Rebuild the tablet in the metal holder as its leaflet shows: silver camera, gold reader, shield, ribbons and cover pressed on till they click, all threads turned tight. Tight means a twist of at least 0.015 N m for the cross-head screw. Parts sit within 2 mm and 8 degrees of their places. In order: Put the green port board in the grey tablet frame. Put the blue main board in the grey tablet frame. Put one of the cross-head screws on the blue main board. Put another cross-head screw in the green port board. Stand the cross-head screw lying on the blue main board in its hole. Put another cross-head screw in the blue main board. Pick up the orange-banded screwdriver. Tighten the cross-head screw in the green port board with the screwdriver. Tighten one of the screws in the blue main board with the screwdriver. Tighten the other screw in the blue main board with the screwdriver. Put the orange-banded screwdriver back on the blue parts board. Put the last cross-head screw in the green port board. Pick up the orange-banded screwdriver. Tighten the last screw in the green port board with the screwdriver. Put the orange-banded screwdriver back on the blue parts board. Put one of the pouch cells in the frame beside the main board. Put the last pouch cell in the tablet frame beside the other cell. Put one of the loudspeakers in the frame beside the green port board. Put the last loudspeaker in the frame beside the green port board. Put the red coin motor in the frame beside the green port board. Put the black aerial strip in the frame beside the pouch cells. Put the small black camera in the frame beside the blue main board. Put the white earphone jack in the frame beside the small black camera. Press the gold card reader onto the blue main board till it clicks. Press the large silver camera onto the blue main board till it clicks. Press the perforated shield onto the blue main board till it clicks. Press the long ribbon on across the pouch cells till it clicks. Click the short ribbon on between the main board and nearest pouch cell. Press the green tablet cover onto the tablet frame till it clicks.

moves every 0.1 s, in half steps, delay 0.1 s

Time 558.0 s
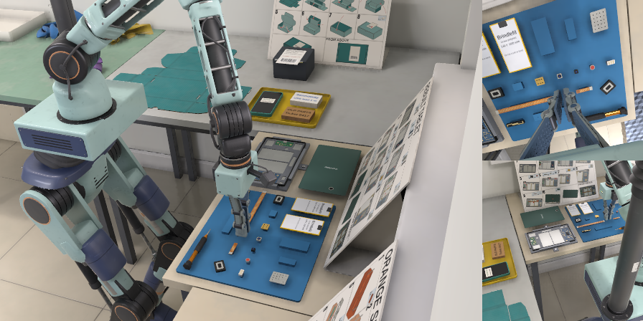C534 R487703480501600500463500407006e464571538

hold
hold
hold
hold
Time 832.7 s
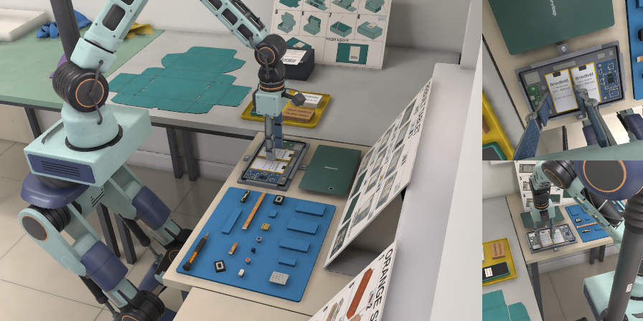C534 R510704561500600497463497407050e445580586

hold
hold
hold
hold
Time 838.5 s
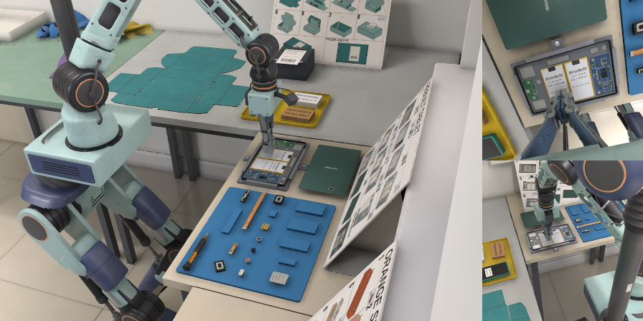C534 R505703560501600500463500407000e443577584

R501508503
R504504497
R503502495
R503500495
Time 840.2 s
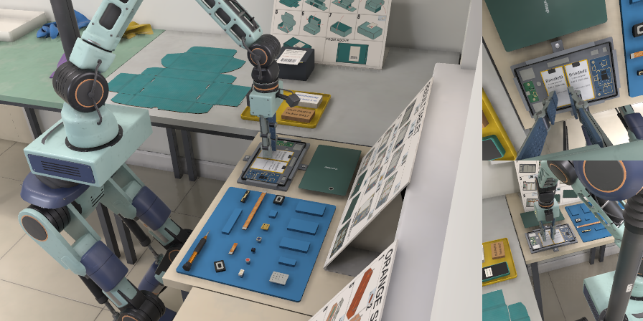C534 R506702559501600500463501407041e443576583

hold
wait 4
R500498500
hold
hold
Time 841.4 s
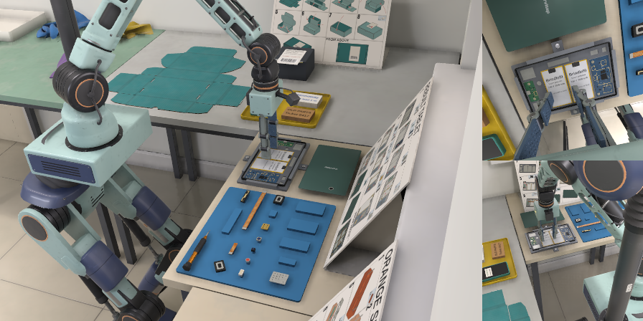C534 R506702559501600500463501407033e443576583

R500500500500500500467
hold
hold
hold
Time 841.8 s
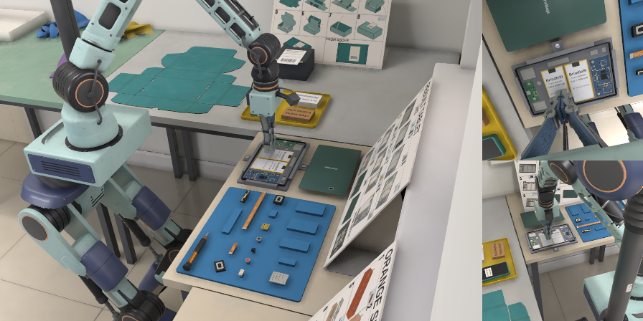C534 R506702559501600500463501407000e443576583

R499502502
R497510507
R493516510
R495514506
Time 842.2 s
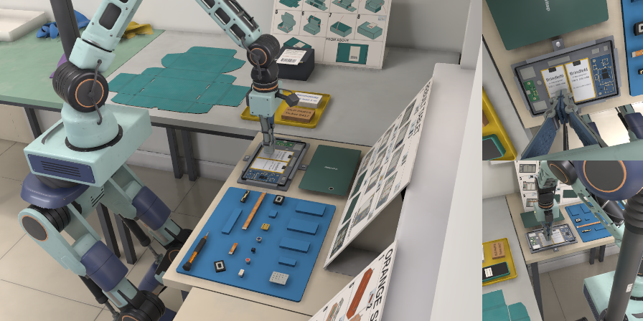C534 R506704561501600500463500407000e443577584

R499508502
R504504497
R504502495
R503502493
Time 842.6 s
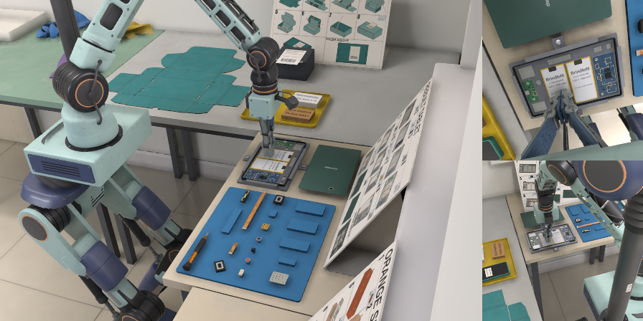C534 R506705560501600500463500407000e444577584

R503502493
hold
hold
hold
R502488496500504500526
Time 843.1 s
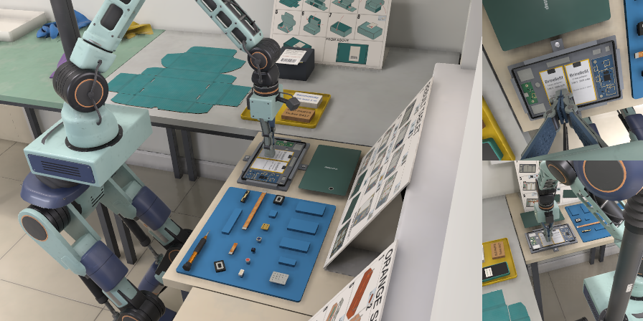C534 R506705559501600500463501407000e444577583

R503476490500514500500
R501474474500530500500e494498504
R502478454500544500500
R505484444500552500500
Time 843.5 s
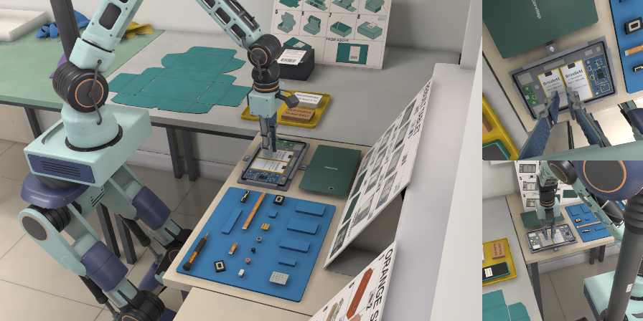C534 R507701555501600500448501414032e443577583

R506488438500556500500
R506492438500556500500
R504496437499554502500
R503498439500554500500
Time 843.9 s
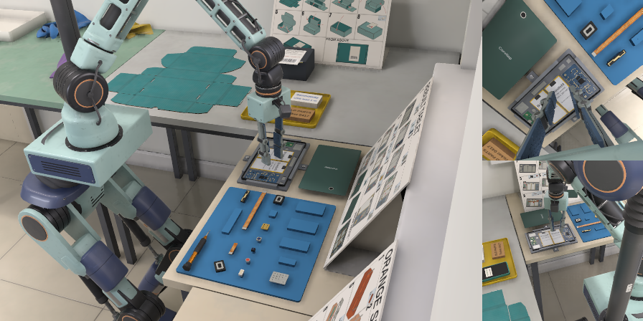C534 R508698542501600500418501443032e447579580

R506498438498554499500e525520494
R504500437498554499500e529524496
R505502440500554500500
R505502440500554500500
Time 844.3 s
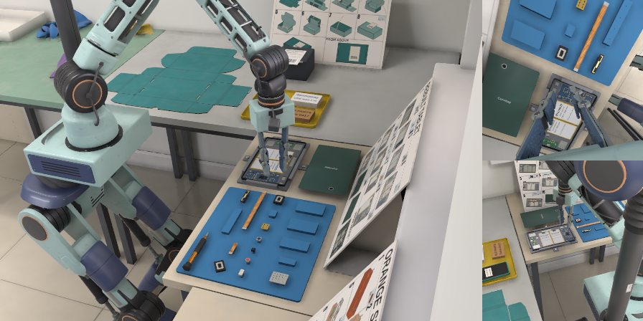C534 R509698528501600500402501481032e453583578

R504504437498554499500
R504508442498552499500
R503510444500548500500
R502514459500536500500
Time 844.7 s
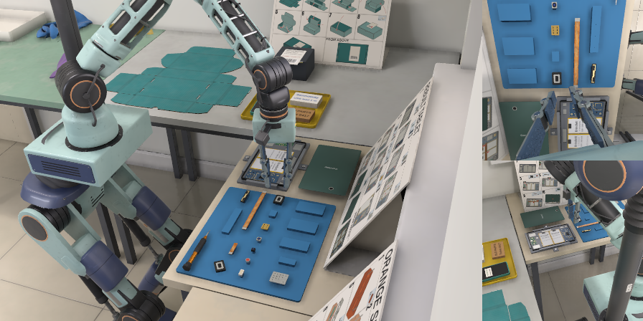C534 R509699515501600500402501522032e460589574

R502514472498524499500
R502508487498512499500
hold
hold
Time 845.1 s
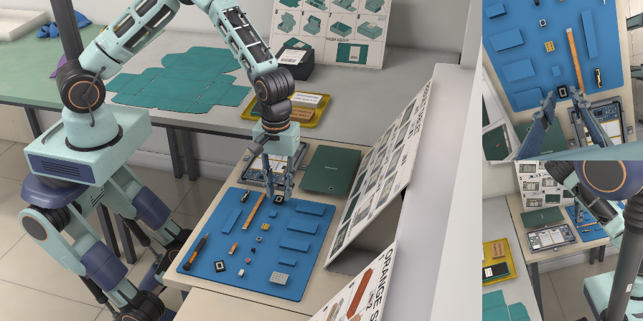C534 R510701510501600500407501537032e462591572

hold
R500504500
R498508499e505508503
R497512501e505510503
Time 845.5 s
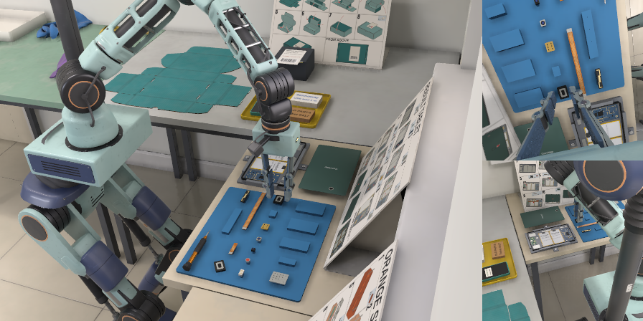C534 R510702510501600499407501537032e463592572

R499512502e504506500
R500508500e504504497
R500504500e501502498
Re501502498
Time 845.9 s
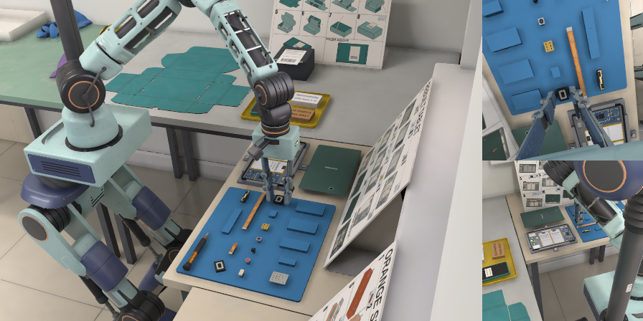C534 R510704510501600499407501537032e463593572

hold
R500500500501500498487
hold
hold
hold
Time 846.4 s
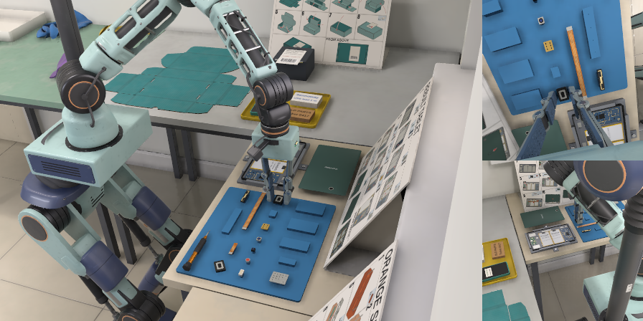C534 R510704510501600500407501537022e463592572

R500498500
R501488503
R504478511
R509478531
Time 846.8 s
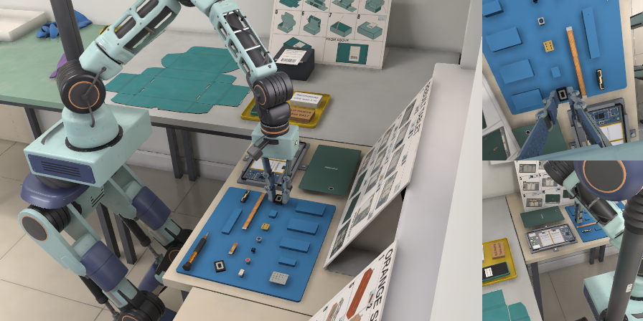C534 R510702510501600500407501537022e462591573

R514484554498500499500
R520490574499500497500e478494549
R522492587499500497500e475498557
R525496595497500496500e471500555
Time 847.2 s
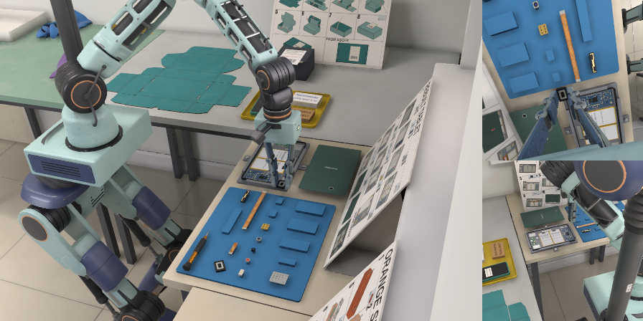C534 R513699523503600499407503537022e457589583

R527498600e469502554
R528500603500500496500e472506553
R529502601500500496500e475510552
R526504597500500496500
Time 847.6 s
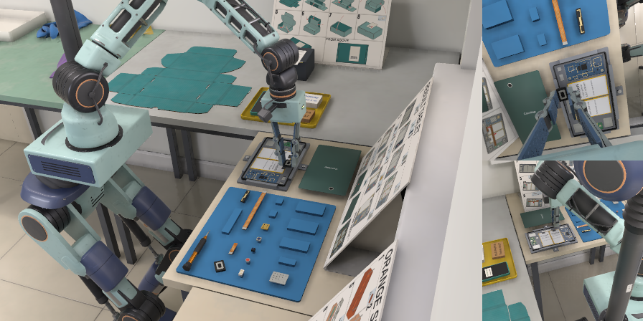C534 R519699546506600498407506537022e451591595

R523508589499500497500
R521510577499500497500
R516512563
R510514543501500498500
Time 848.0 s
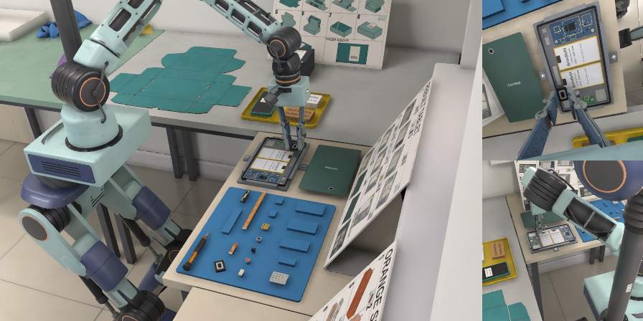C534 R524700564508600497407508537022e447594602

R507514526
R504508511501500498500
hold
R500500500
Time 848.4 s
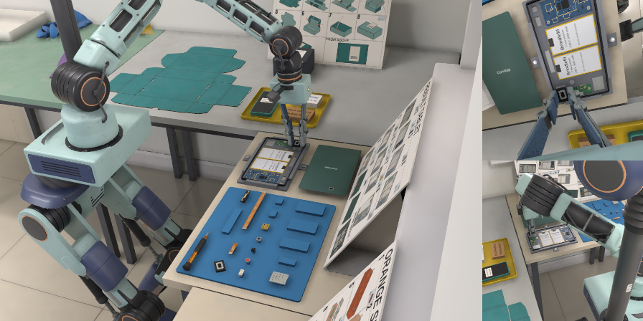C534 R526703569508600497407509537022e447595604

hold
hold
R500504500
R500508500
hold
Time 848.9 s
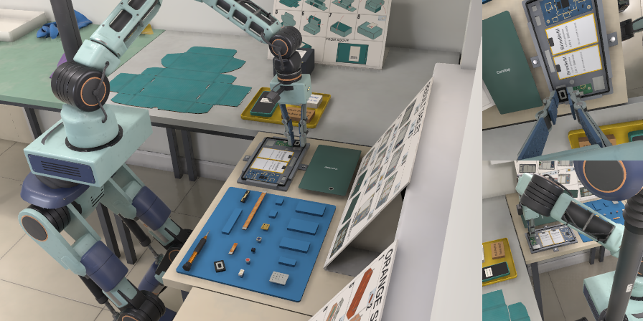C534 R526703569509600497407509537022e447596604

R500504500
hold
R500502500500500500505
hold
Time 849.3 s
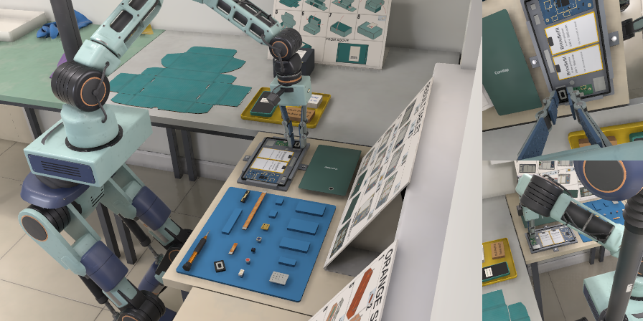C534 R526704569509600497408509537022e448596604

hold
hold
hold
hold
R500496500
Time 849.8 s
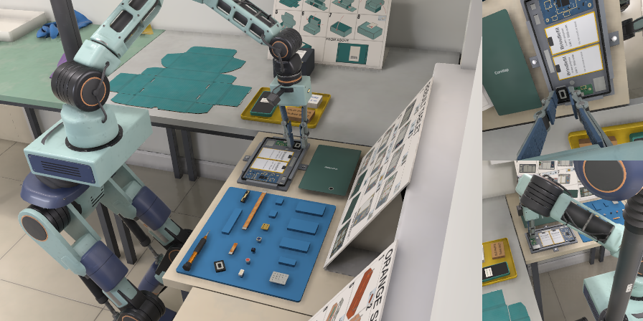C534 R526704569509600497408509537027e448596604

R500492500
hold
R500496500
R500498500500500500473
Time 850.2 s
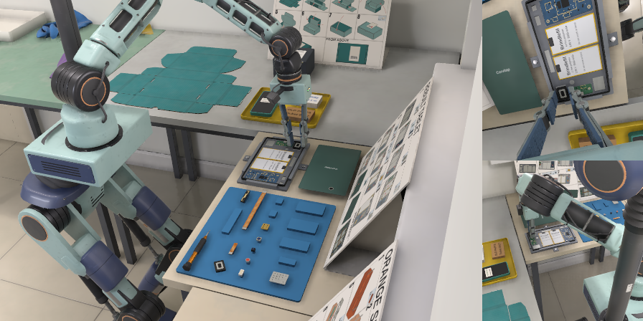C534 R526703569509600497408509537027e447595604

hold
hold
hold
hold
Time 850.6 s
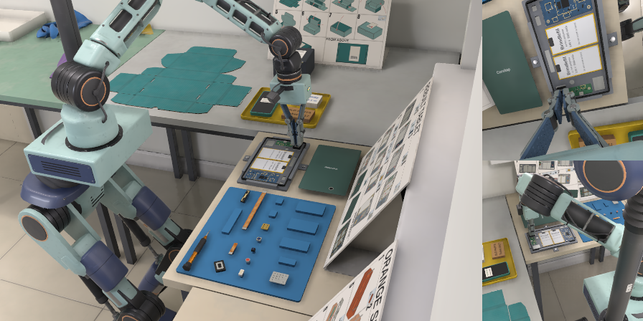C534 R526703569509600497408509537000e447595604

hold
hold
R501504503503500508500e517516497
R502508505506500516500
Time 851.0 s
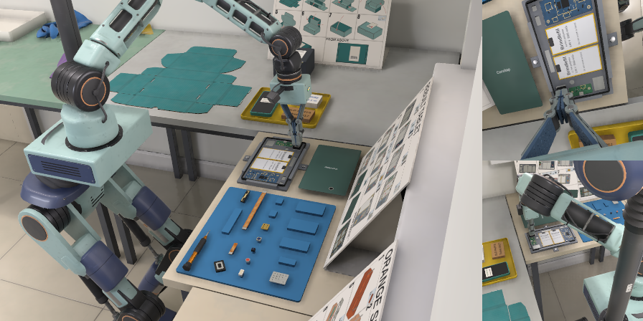C534 R526703570506600498407507537000e448597603

R503510504505500513500
R500506500
R499504497
R501502494
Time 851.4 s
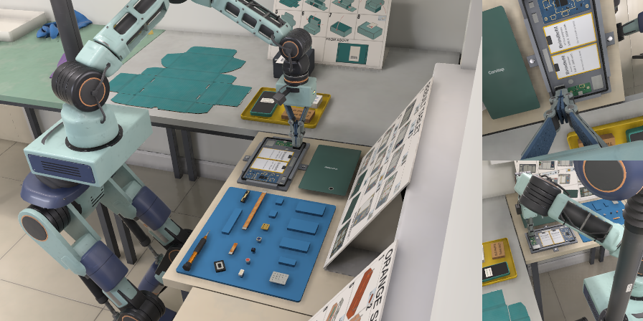C534 R526704570500600500407500537000e452599602

R503504493
R503504493
R503502493
R502502492
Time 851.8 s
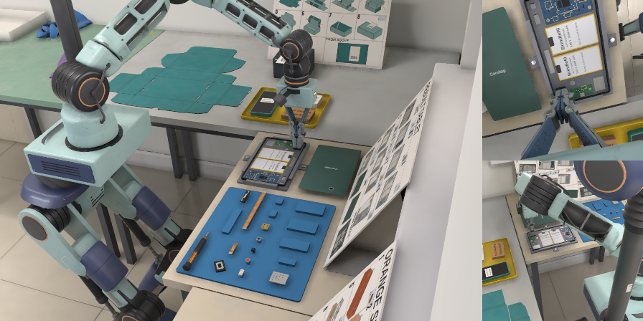C534 R527705568500600500407500537000e453599601

hold
hold
hold
R498490495500498500526
R494478486
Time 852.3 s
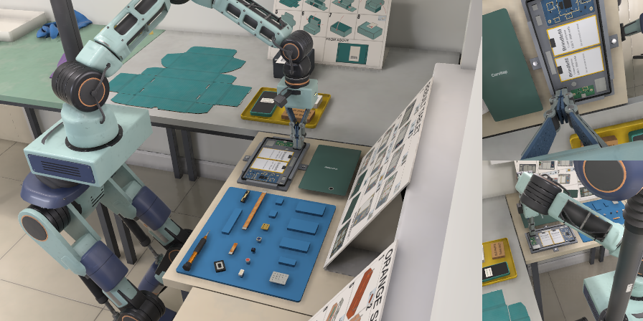C534 R526705568500600500407500537000e453599600

R485476466500496500500
R474484448500492500500
R466488428500488500500e497474474
R461490416500486500500e500474469
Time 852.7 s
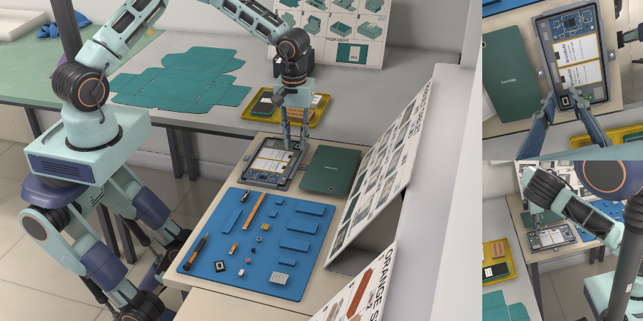C534 R522700559501600500405501532032e452593596

R458492408499486502500e503472462
R457492406499486502500e506474456
R454494407500486500500e507476454
R455496405500486500500
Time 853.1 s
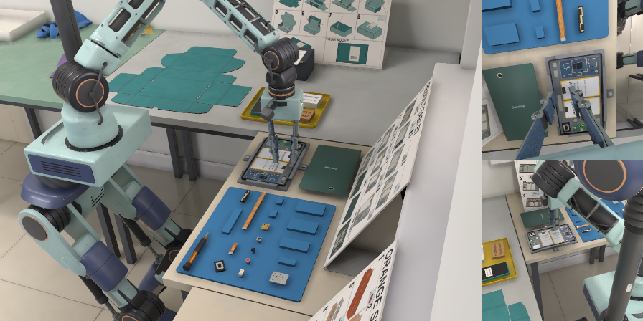C534 R513699538501600500402501522032e452587586

R456498407499486502500
R456498407499486502500
R455498405498486499500
R455498405498486499500e510492447
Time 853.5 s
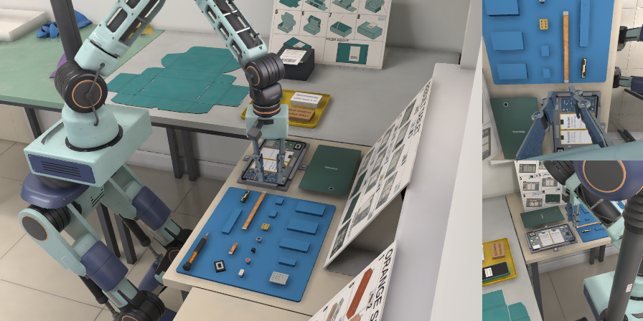C534 R503698518501600500401501511032e454582574

R455500405499486502500
R456502407499486502500
R455500405500484500500
R455500405500484500500
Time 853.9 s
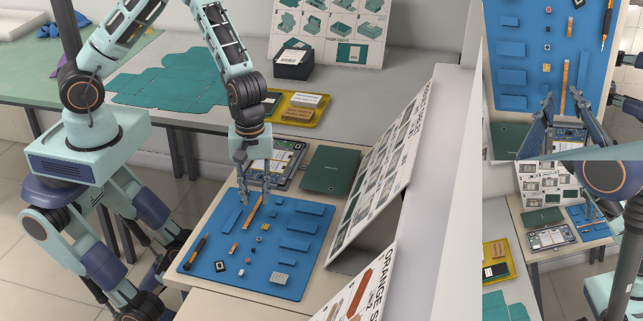C534 R493698497501600500400501500032e457581560

R457502406497486501500e512506439
R456504407497486501500e512512439
R458506408498486499500e507512435
R458508413500488500500
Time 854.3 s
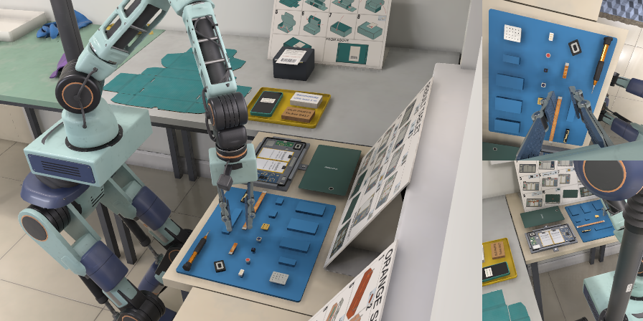C534 R483699476501600500401500488032e458583545

R465506425500490500500
R472508440498492499500
R479510456498494499500
R487510472498496499500
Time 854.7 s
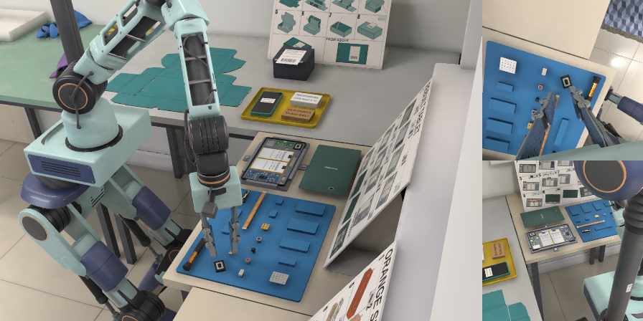C534 R475701460501600500402501481032e459586533

R494506486
hold
hold
R500506500
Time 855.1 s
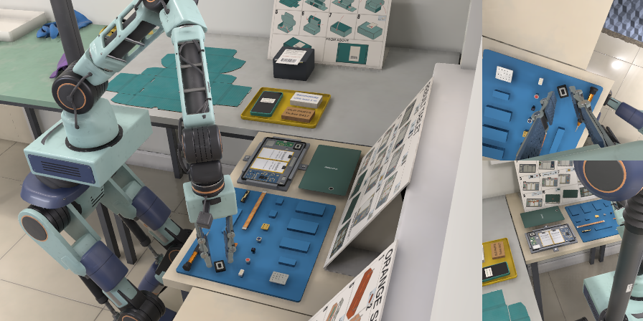C534 R474702458501600499402501480032e459586532

R500512500
R500516500
R500516500
R500514500
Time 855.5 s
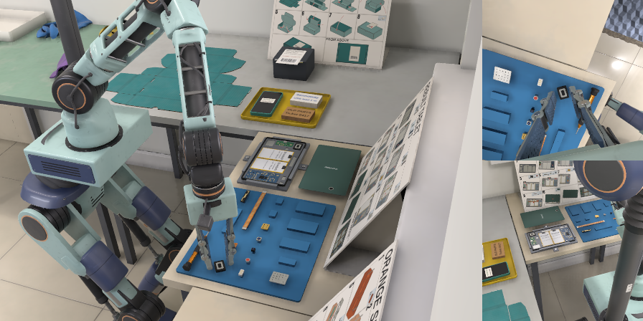C534 R474704458501600499402501480032e459587531

R500508500
hold
R500500500
R500500500500498500487
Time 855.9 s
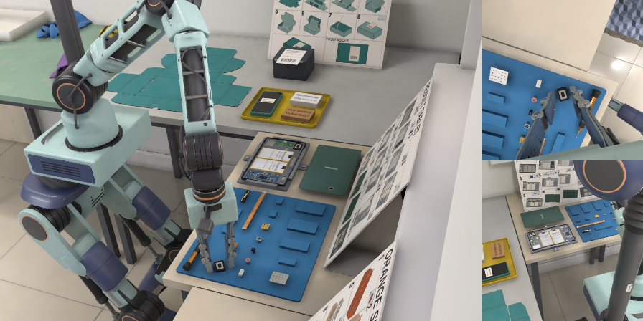C534 R474706458501600499402501480032e460588531

hold
R500500500
hold
R500494500
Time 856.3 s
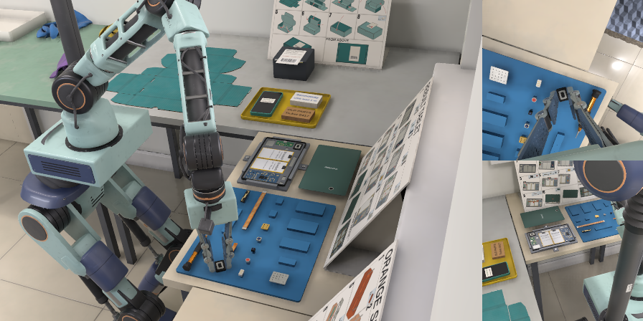C534 R474706458501600499402501479022e460588531

R500480500
R505472513500504500500e496488522
R512478539500506500500e500486542
R519484567499510502500
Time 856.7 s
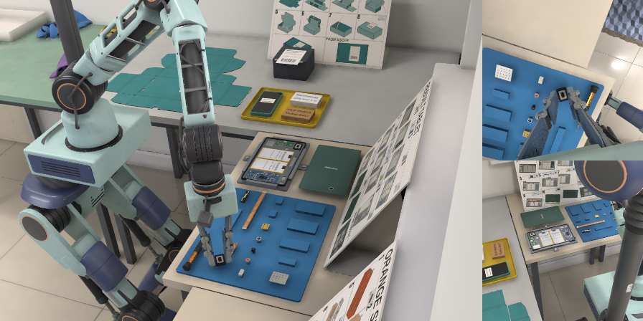C534 R475701462501600499402501481022e459585535

R522488587499512502500
R526492597501514503500
R529494601500514504500
R530496603500514504500e491492582
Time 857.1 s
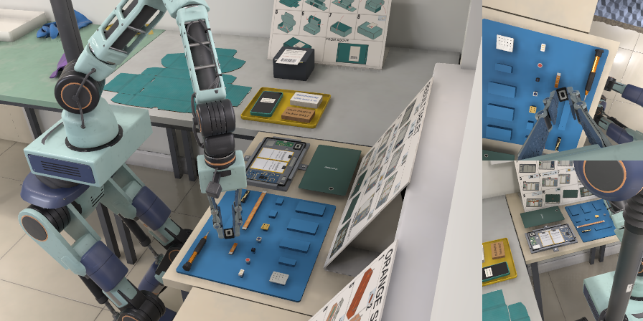C534 R481699482499600499400499491022e456581552

R529498605501514503500e488496579
R530498603501516503500e487498574
R530498603501516503500e484500570
R528500603501514503500e483502567
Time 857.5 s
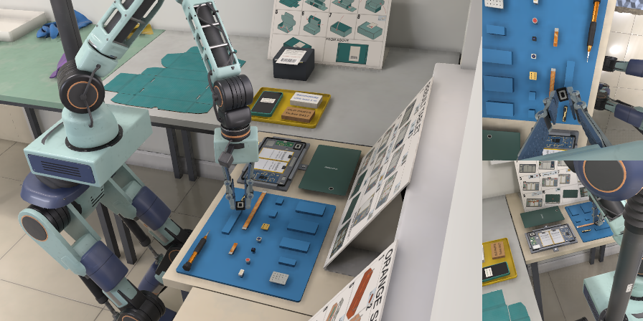C534 R488699505497600499400498503022e453580569

R528502603503514504500e482506565
R530500603504514502500e481508562
R530500603502514501500
R530502603501516503500
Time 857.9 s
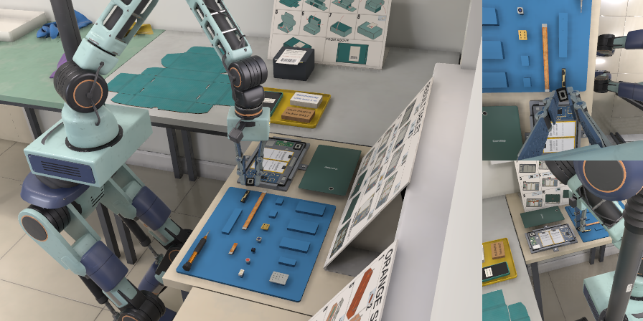C534 R494699528496600500401496514022e448581584

R530504603501516503500
R530504603502514501500
R530504603502514501500e483520549
R527506600503514504500e486524547
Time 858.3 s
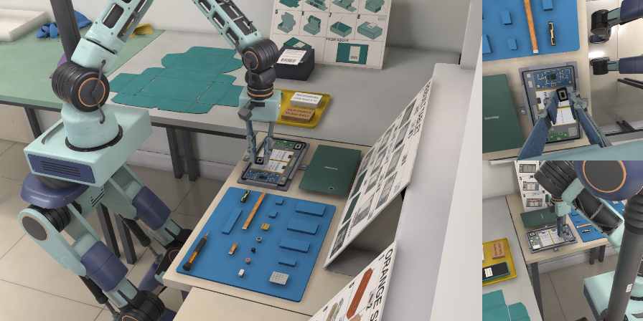C534 R501699551494600501403494525022e444585596

R527508600504514502500e489524541
R526508588502512501500
R522508573502510501500
R517510557502508501500
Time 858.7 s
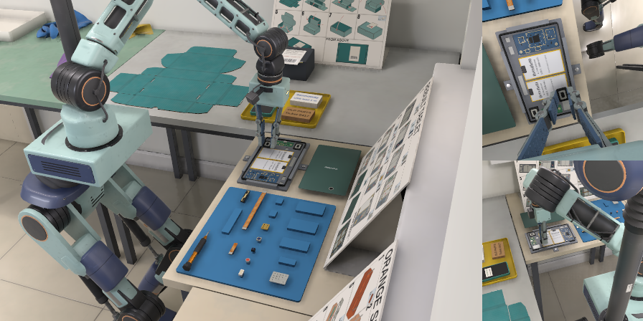C534 R507701571493600502406492534022e442590604

R510510538502506501500
R506508521
R503504508
R502500501501500498500
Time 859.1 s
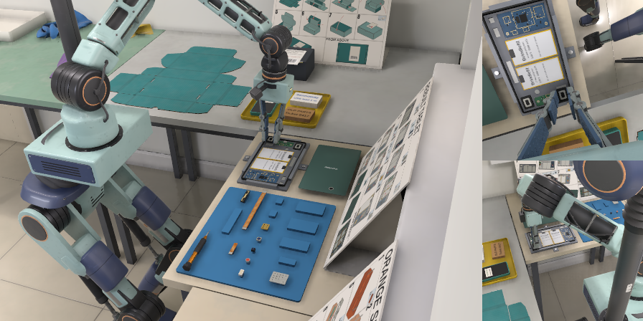C534 R508703576492600503407491537022e442592606

R501500498
hold
R500502500
R500506500
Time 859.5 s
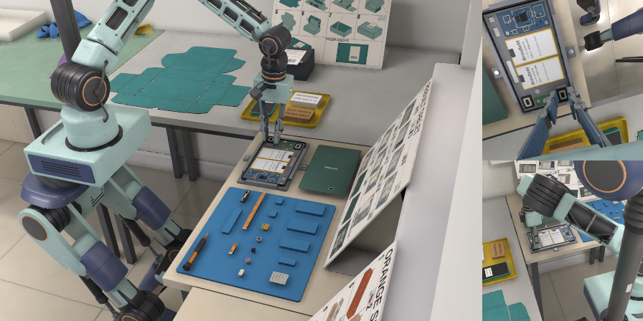C534 R508703576493600503407492537022e442592605

R499508497
R499506497
hold
hold
